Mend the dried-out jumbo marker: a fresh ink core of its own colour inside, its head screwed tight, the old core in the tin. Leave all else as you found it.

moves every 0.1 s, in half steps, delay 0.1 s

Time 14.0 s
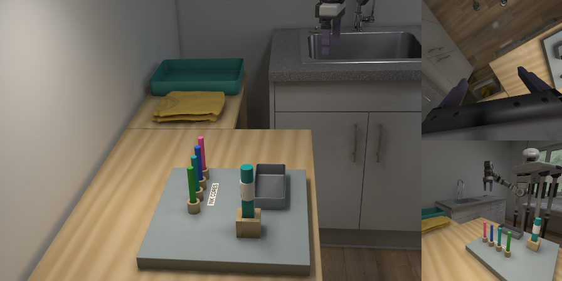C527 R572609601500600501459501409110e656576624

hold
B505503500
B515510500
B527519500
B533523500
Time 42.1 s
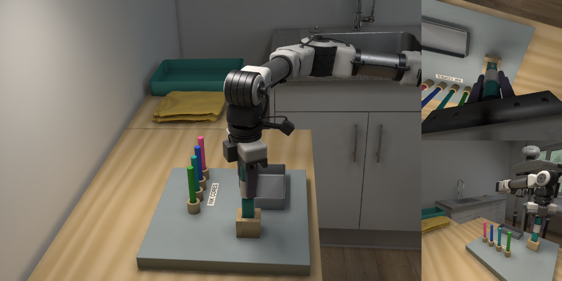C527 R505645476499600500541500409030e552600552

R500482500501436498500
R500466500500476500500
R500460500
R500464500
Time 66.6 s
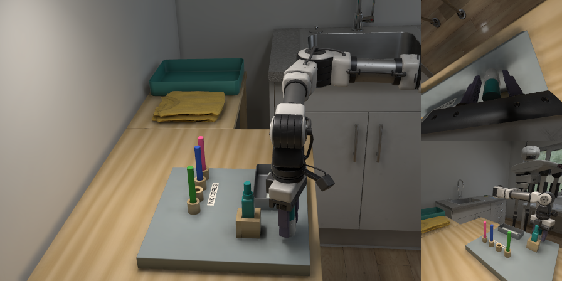C527 R526668473500600500457500410048e553609560

hold
R500500500500500500460
R500498500500500500460
R500498500500500500460
hold
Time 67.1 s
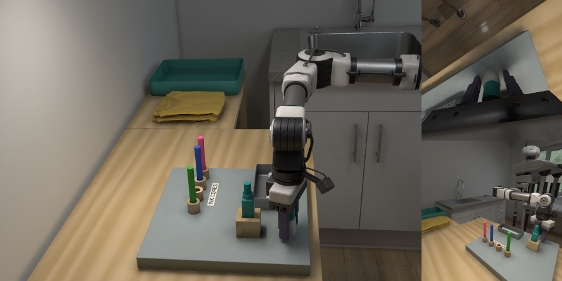C527 R526669473500600500457500410048e553610560

hold
R500500500500500500467
hold
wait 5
R500482500
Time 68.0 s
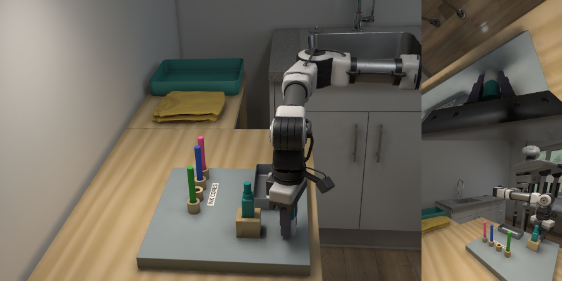C527 R526669473500600500457500410030e553610560

R500462500
R500442500499496502500
R500428500500488500500
R498416499500466500500
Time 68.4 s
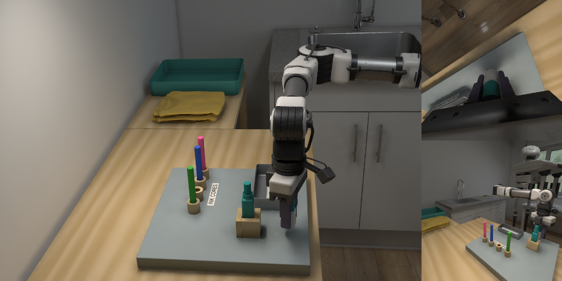C527 R526662473499600500458499409030e553606560

R498412499500444500500
R490410502500426500500
R477416503502416501500
R454440505503414499500
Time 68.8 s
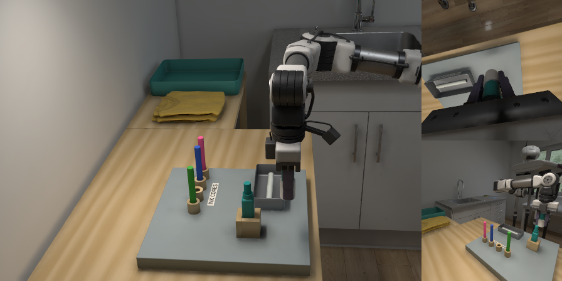C527 R525643473499600499495499400030e554597559

R434466509501416498500e500476476
R424488512500426500500e499484478
R429502511499438502500
R448512507499454502500
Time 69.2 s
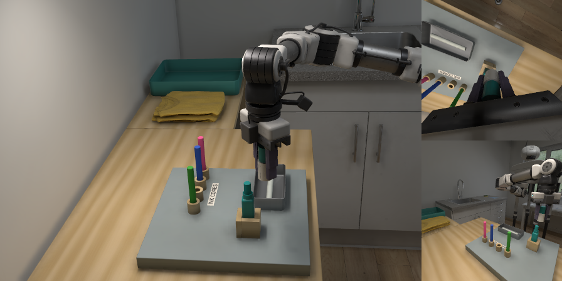C527 R512633475500600500553500415030e554593553

R470514504499468502500
R487510500501482503500
hold
R500500500500500500500
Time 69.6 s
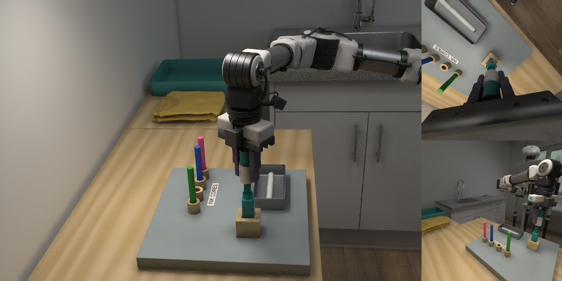C527 R505636476499600500573500431030e553595551

hold
R499502502
R501510503
R501518503
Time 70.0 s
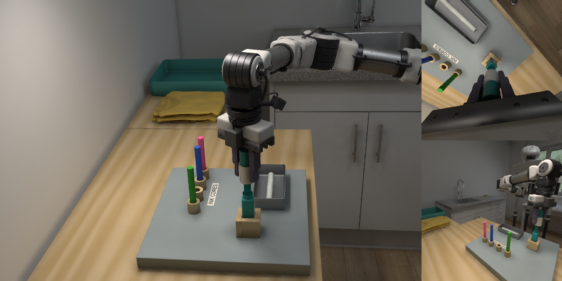C527 R505636476499600500573501431030e553595551

R499528502
R500532500
R500526500
R501518498
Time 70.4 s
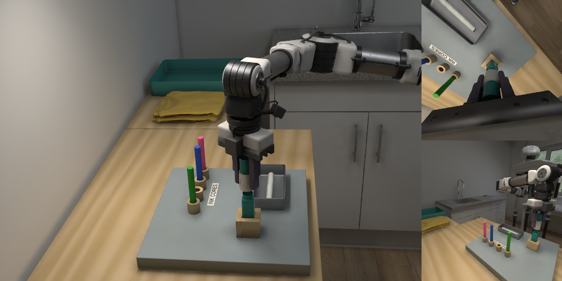C527 R505641476499600500573501431030e553597552

R501516498
R500514500
R500512500
hold
